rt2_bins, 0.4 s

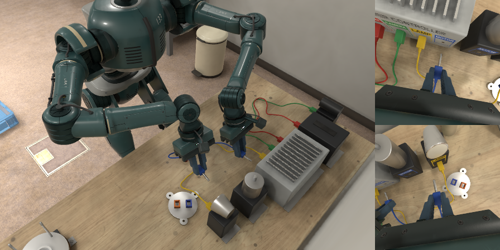R 538 -151 898, 34 -3 -94, -14 -99 -2, 17. L 563 21 847, 33 0 -94, 2 -100 1, 17. Base. Camera 851 -531 1653, -46 47 -75, 70 72 2

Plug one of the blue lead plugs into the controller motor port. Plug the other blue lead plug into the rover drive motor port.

0 134 138 98 127 128 149 255 138 128 119 128 128 123 255 128 128 128
